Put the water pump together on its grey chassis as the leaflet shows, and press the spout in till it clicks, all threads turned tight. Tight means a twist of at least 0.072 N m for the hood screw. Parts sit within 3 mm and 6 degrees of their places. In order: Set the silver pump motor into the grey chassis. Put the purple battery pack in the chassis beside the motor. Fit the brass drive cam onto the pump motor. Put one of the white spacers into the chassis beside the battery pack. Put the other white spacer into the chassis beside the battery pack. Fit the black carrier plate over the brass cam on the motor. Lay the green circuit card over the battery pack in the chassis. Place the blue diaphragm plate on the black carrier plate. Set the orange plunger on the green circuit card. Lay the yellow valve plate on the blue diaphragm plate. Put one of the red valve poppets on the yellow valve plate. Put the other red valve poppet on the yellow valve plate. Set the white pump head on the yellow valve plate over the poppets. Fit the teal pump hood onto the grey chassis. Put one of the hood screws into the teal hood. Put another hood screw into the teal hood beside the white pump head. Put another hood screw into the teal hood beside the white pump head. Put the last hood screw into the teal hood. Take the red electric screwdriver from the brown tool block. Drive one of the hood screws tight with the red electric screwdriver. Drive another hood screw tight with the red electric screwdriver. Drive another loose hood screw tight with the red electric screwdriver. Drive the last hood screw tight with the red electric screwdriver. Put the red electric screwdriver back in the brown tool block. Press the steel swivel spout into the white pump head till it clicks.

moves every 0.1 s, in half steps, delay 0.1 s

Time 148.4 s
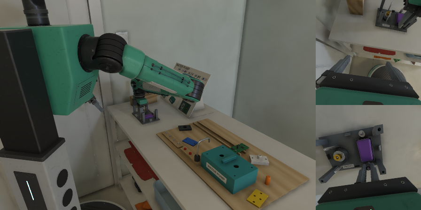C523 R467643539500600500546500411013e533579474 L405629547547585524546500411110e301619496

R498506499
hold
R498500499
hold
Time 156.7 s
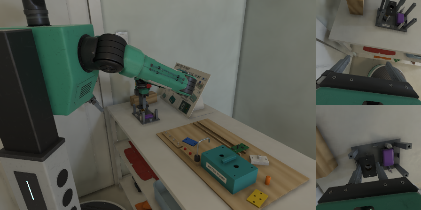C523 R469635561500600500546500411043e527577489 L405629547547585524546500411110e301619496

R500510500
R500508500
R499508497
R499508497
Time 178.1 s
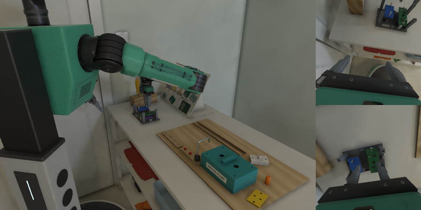C523 R480627547501600501541501409049e538569475 L405629547547585524546500411110e301619496

R587496385499514502500
R587494385498516499500
R584494386498516499500
R584494386498518499500
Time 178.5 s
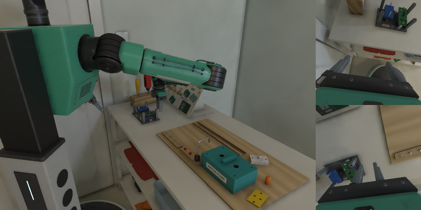C523 R499626524500600501532501405030e550555448 L405629547547585524546500411110e301619496

R586494387500518500500
R586492387500520500500
R586492387500520500500
R586492387498520499500
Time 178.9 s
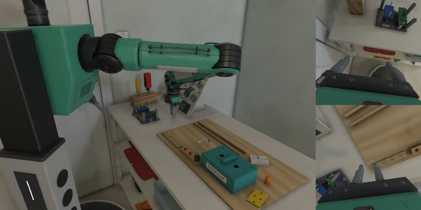C523 R517625501500600501519501402030e553532423 L405629547547585524546500411110e301619496

R584492386498520499500
R584492386500520500500e464402438
R586494387500520500500e462414442
R586494387500520500500
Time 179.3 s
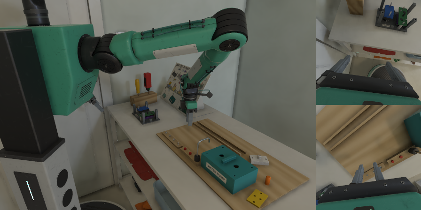C523 R535624477500600500505500400030e547508408 L405629547547585524546500411110e301619496

R584492386500518500500
R587492385498518499500
R586492387498518499500e471468468
R586494387500518500500e473484462
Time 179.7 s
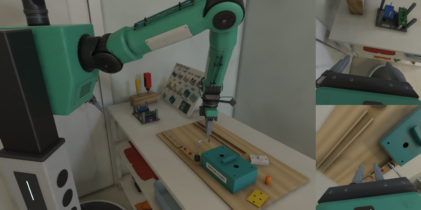C523 R554623454500600500491500400030e539494400 L405629547547585524546500411110e301619496

R584492386500516500500e475492458
R585492384498516499500e479504458
R584492388498514499500
R586494389498514499500
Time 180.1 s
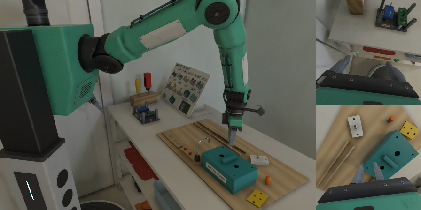C523 R572622431500600500479500402030e534493391 L405629547547585524546500411110e301619497

R584500388500512500500
R579510393501510498500
R566530413499506497500
R540554448
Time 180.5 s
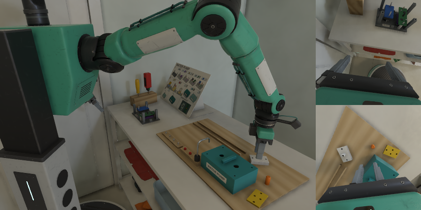C523 R590623408500600501470501405030e532500384 L405629547547585524546500411110e301619496

R517562477
R503548493
R499526497
R496510498
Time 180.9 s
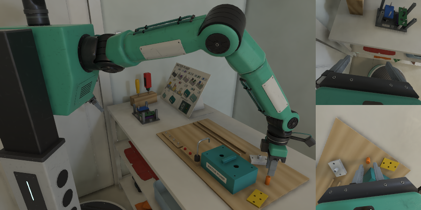C523 R596634401500600500469500405030e536509385 L405629547547585524546500411110e301619497

hold
hold
hold
R498510499
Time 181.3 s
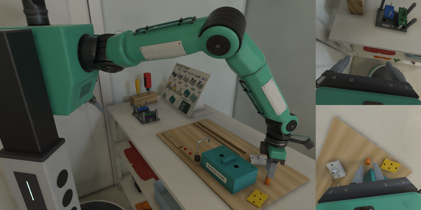C523 R596636401500600500469500405030e537510386 L405629547547585524546500411110e301619496

R498522499
R500530500
R499530502
R500524500
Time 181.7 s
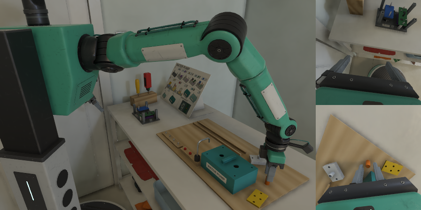C523 R596641401500600500469500405030e538513387 L405629547547585524546500411110e301619496

R498514499
R496506498
hold
hold
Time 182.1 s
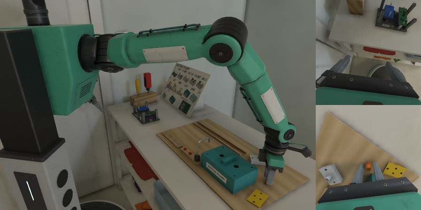C523 R596644401500600500469500405030e539516389 L405629547547585524546500411110e301619496

R498496499500500500470
hold
hold
hold
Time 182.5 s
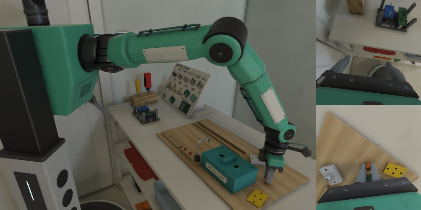C523 R596644401500600500469500405015e539516389 L405629547547585524546500411110e301619496

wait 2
R498478499
R497454501
R489420506e473450473
R477398523
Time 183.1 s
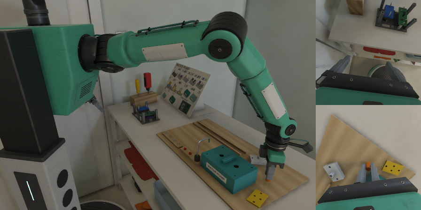C523 R596638401500600500469500405015e538513388 L405629547547585524546500411110e301619496

R453412554502496501500
R428446586502492501500
R412478606500488500500
R409492609499486502500
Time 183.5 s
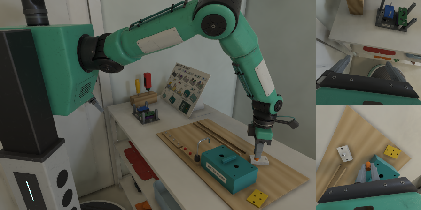C523 R585623414501600500473500404015e532498385 L405629547547585524546500411110e301619496

R406500610501484503500e513478536
R407500608502484501500e515488535
R407500608502482501500
R410498607502482501500
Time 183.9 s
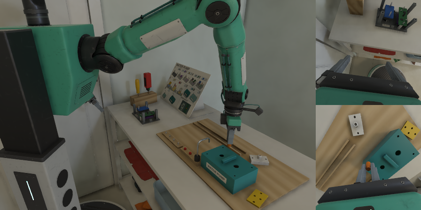C523 R566623437501600500484500401015e534492393 L405629547546585524546500411110e301619497

R409500609502480501500
R407500608500480500500e529534532
R407500608499478502500e533550530
R409498609502478501500e535564535
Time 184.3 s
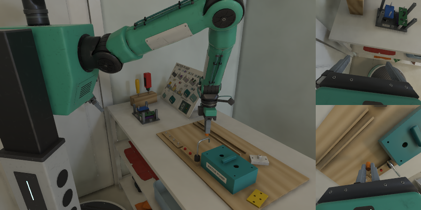C523 R548623460501600499498499400015e540494401 L405629547547585524546500411110e301619496

R410500607502478501500e538576538
R409500609502478501500
R409500609500480500500
R407500608500480500500
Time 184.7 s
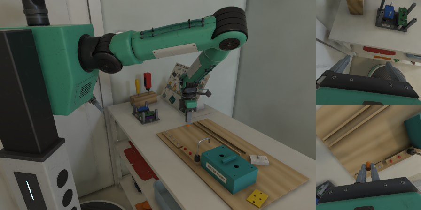C523 R529623482500600500514500401015e547510409 L405629547547585524546500411110e301619497

R407500608500480500500
R407498608502480501500
R409498609502480501500
R410498607500480500500
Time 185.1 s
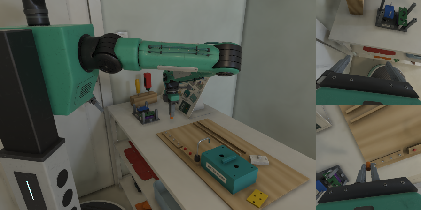C523 R510623505500600500528500404015e553535426 L405629547546585524546500411110e301619496

R407500608500482500500
R407500608501484498500e467598632
R411500605501486498500e457582629
R415498600502488501500
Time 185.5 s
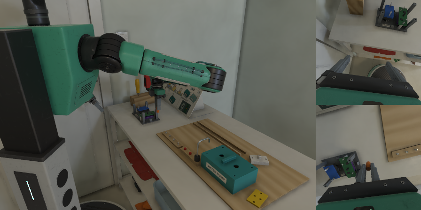C523 R492623528500600500540500408015e549559451 L405629547546585524546500411110e301619496

R426508584502490501500
R444516563
R468524534501496498500
R487526510
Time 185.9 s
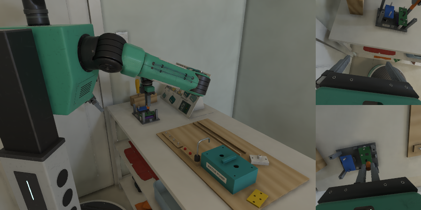C523 R478626544500600500545500411015e539571472 L405629547547585524546500411110e301619496

R498518499502500501500
hold
hold
hold
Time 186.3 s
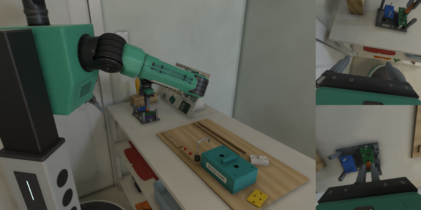C523 R478629545500600500545500411015e537573473 L405629547547585524546500411110e301619496

R499500497
R499504497
R498508499
R498510499
R498508499
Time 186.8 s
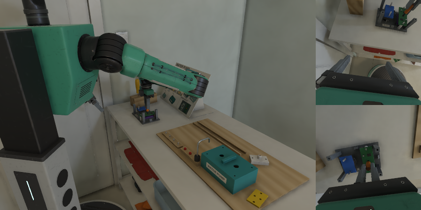C523 R478631545500600500545500411015e537573473 L405629547547585524546500411110e301619496

R499508497
R498508499
R500508500
R498508499
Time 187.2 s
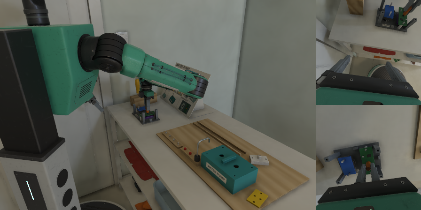C523 R478633545500600500545500411015e537574473 L405629547547585524546500411110e301619496

R498508499
R498506499
hold
hold
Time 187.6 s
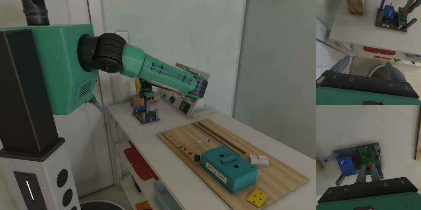C523 R478634545500600500545500411015e536574473 L405629547547585524546500411110e301619496

R500498500
hold
hold
hold
R499498497
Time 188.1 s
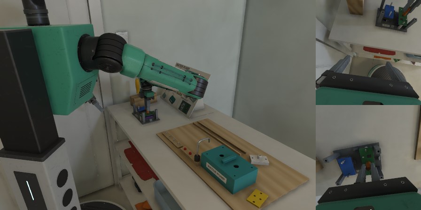C523 R478634545500600500545500411015e536574473 L405629547547585524546500411110e301619496

hold
R498498499
hold
hold
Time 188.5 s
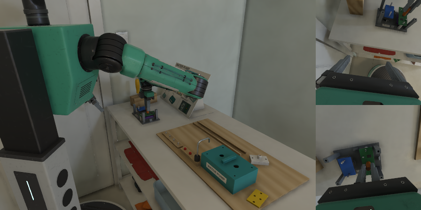C523 R478634545500600500545500411015e536574473 L405629547547585524546500411110e301619496

R498498499500500500510
R498498499500500500506
hold
hold
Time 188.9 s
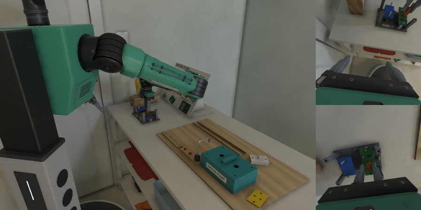C523 R478634545500600500545500411021e536574473 L405629547547585524546500411110e301619496

R499488497
R497472497
R507450484500502500500
R525430457498504499500
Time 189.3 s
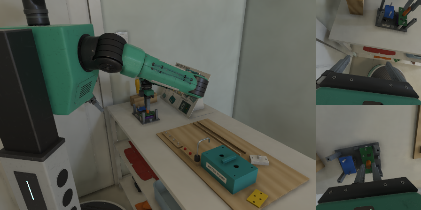C523 R478630545500600500545500411021e537574473 L405629547547585524546500411110e301619496

R546432424500510500500
R563458396500516500500
R572482379500522500500
R577490374498524499500
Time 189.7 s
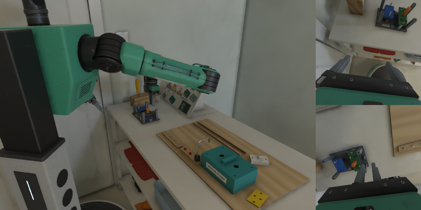C523 R488619528500600500537500407021e546563459 L405629547547585524546500411110e301619496

R576490376498526499540
R574490375498528499540
R574490375500532500540
R576490376500534500531
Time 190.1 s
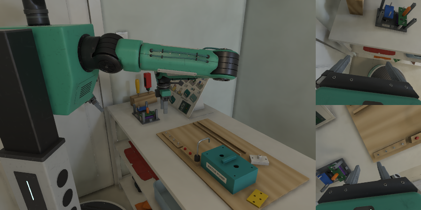C523 R505618502500600500519500402061e553541431 L405629547547585524546500411110e301619496

R575490378500534500500
R575490378500534500500e455358413
R575490378500534500500
R574490375500536500500
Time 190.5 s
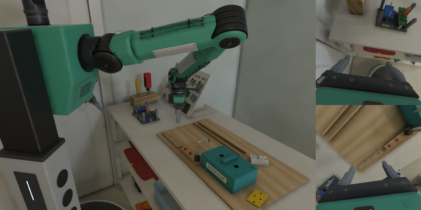C523 R521616477500600501494501400084e547509409 L405629547547585524546500411110e301619496

R574490375498536499500
R576490376498536499500
R576490376498536499500e444436458
R576490376500534500500e447452457
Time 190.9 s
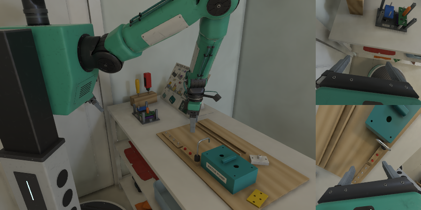C523 R537615452500600500469500405084e535487398 L405629547547585524546500411110e301619496

R573490377500534500500e453468458
R573490377498532499500e459484454
R573490377498532499500e460500446
R576490376498530499500
